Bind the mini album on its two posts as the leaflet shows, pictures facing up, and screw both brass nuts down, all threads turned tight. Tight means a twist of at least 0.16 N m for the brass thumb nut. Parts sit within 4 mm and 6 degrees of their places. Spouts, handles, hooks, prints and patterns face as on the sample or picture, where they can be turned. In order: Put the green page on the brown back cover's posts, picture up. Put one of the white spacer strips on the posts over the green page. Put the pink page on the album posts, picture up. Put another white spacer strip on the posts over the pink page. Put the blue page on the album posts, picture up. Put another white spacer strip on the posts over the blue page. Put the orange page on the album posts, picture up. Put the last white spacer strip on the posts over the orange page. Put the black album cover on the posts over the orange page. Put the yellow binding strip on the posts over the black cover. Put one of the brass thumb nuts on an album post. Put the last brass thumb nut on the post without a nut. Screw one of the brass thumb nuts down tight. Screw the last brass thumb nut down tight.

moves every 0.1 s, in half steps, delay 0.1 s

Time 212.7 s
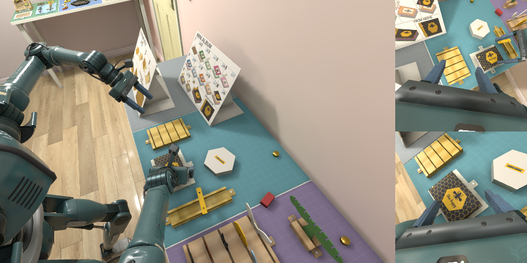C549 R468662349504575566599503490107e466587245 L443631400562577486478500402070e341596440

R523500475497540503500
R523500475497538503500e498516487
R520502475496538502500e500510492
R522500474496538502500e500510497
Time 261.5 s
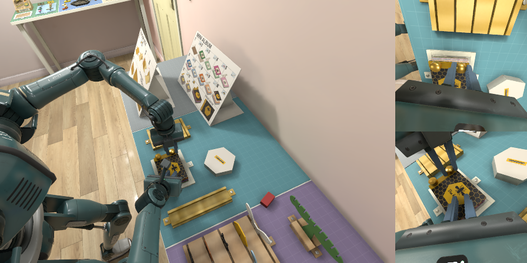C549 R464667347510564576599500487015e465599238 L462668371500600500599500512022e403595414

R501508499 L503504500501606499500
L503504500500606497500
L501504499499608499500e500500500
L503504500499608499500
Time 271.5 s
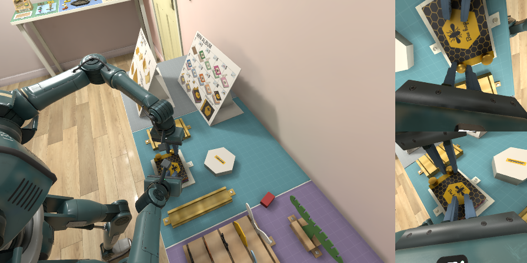C549 R465667347510564576599500487015e465599238 L462668371500600500406500534022e403598414

L499504499499606499500
L499504499500606500500
L500504500500606500500
L500504500500608500500e501500499
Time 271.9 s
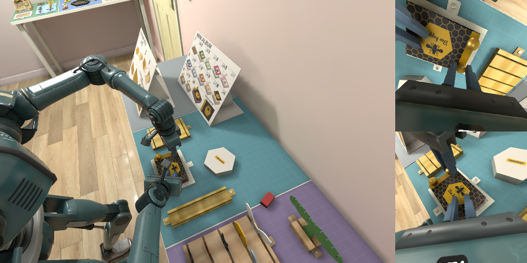C549 R465667347510564576599500487015e465599238 L462668371500600500457500590022e402599415

L500504500501604499500
L499504501501592499500
L499504501500572500500
L499504501501542501500
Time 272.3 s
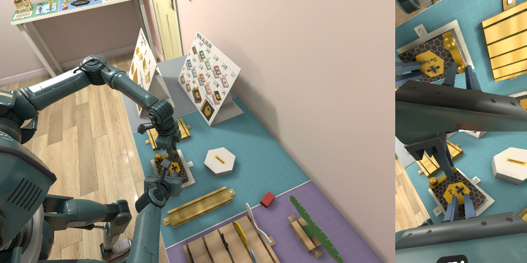C549 R465667347510564576599500487015e465599238 L462668371500600500530500596022e402600415

hold
L499504501500502500500
hold
hold
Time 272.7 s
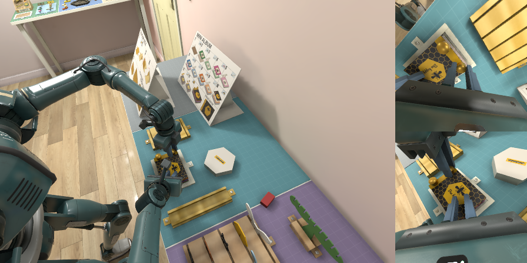C549 R465667347510564576599500487015e465599238 L462668371500600500547500588022e402600415

L499504501501500501510
hold
hold
hold
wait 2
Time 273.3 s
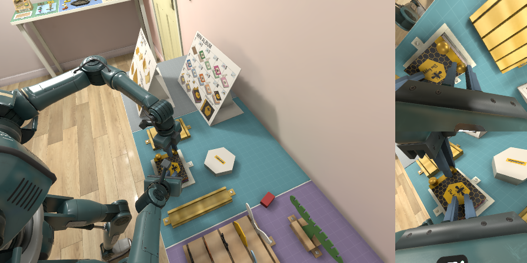C549 R465667347510564576599500487015e465599238 L462668371500600500548500588025e402600415

L500500500500498500500
hold
L500500500500496500500
L501500501500484500500
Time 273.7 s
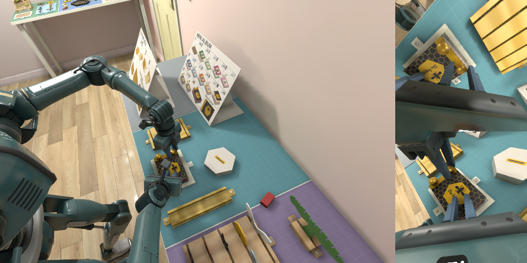C549 R465667347510564576599500487015e465599238 L462669371500600500547500588032e402600415

L501498501500466500500
L500498500500436500500
L500498500499410501500e503494497
L501500499499396501500
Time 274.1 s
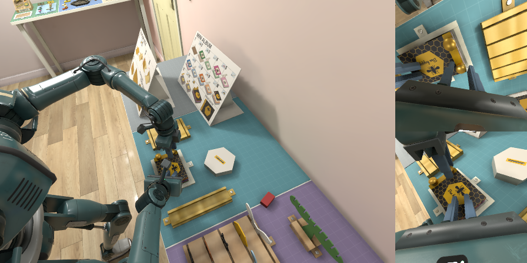C549 R465667347510564576599500487015e465599238 L462668371500600500514500599032e402600415

L501500499500394500500
L500500500500394500500
L501500501499394501500
L501502501499394501500
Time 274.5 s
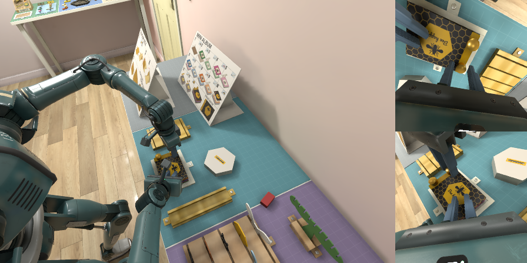C549 R465667347510564576599500487015e465599238 L462668371500600500440500580032e402599415

L500502500499394501500e501494499
L500500500500394500500
L500500500500394500500
L500502500499394501500
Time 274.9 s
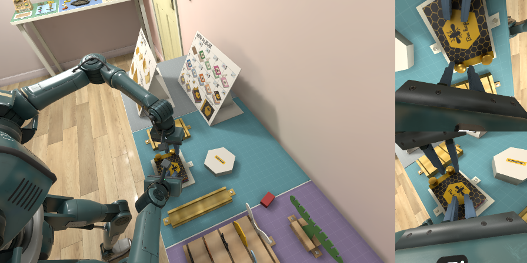C549 R465667347510564576599500487015e465599238 L462668371500600500401500515032e403598414

L500502500499394501500
L500500500499394501500
L500500500500394500500
L501500501500394500500e503490497
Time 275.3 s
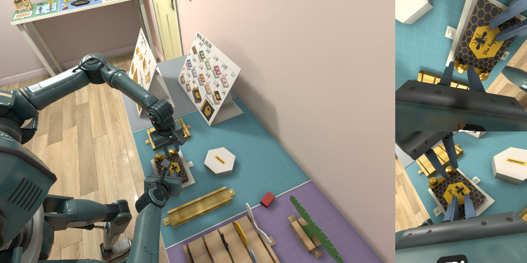C549 R465667347510564576599500487015e465599238 L462668371500600500419500441032e402598415

L501500501499394501500
L501500499499394501500
L500502500499394501500
L500502500500394500500
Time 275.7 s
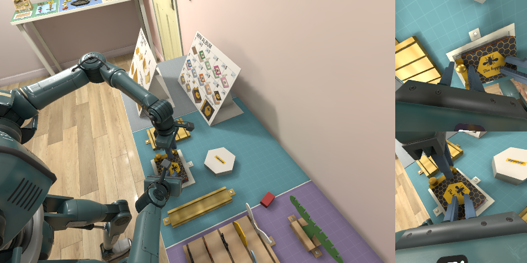C549 R465667347510564576599500487015e465599238 L462668371500600500484500401032e403597414

L501500501501392501500
L501500501500394503500
L500500500499394501500e503494497
L500502500500394500500
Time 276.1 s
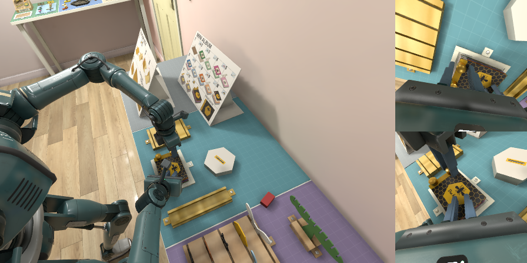C549 R465667347510564576599500487015e465599238 L462668371500600500559500419032e403596414

L501500499500394500500
L500500500499394501500
L500500500499394501500
L500500500499394501500e504490496
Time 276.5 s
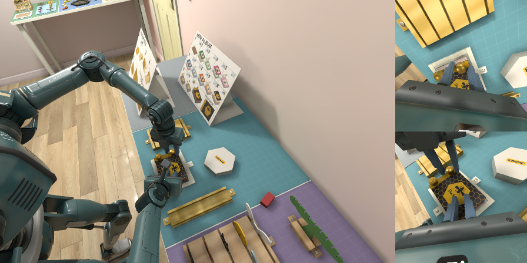C549 R465667347510564576599500487015e465599238 L462668371500600500599500484032e403595414

L500500500499396501500
L501500501500408500500
L500502500500426500500
L501502499500458500500
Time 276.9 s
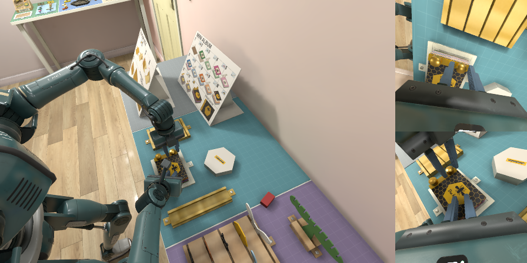C549 R465667347510564576599500487015e465599238 L462668371500600500585500552032e403594414

hold
hold
hold
L500500500499500501486
hold
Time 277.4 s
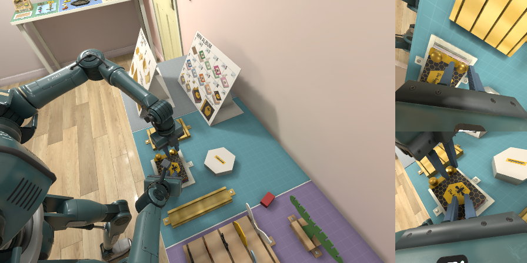C549 R465667347510564576599500487015e465599238 L462668371501600500579500562032e403594413

L501500501500500500500
hold
hold
L501500501500500500493
L501502501500508500504
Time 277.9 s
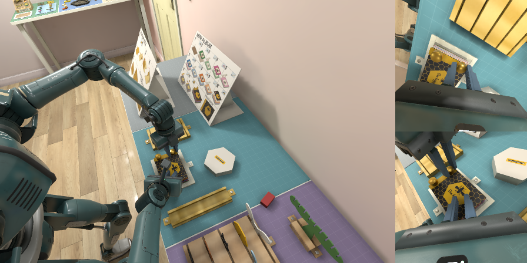C549 R465667347510564576599500487015e465599238 L462668371500600500579500562022e403594413

L501504501500522500500
L501504501501548499500
L501504501501580499500
L501504501501600499500
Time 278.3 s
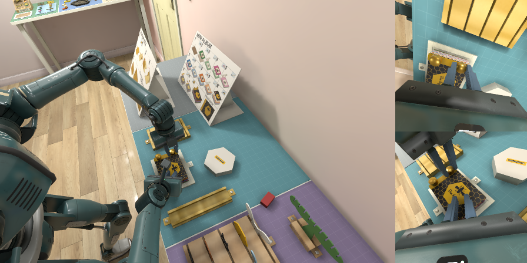C549 R465667347510564576599500487015e465599238 L462668371500600500592500540022e403594414

L501504501501606499500
L501504501501608499500
L501504501501608499500
L501504501500606497500e499500501
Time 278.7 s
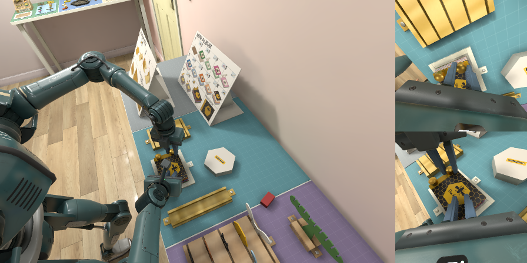C549 R465667347510564576599500487015e465599238 L462668371499600500593501464022e403596414

L501504501500606497500
L501504501500606497500
L501504501500608497500
L501504501499608499500
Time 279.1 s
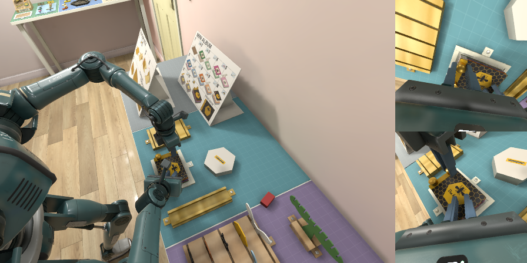C549 R465667347510564576599500487015e465599238 L462668371500600500542500409022e403596414

L503504500500608500500
L503504500501606499500
L501504501500608497500
L501504501499608499500
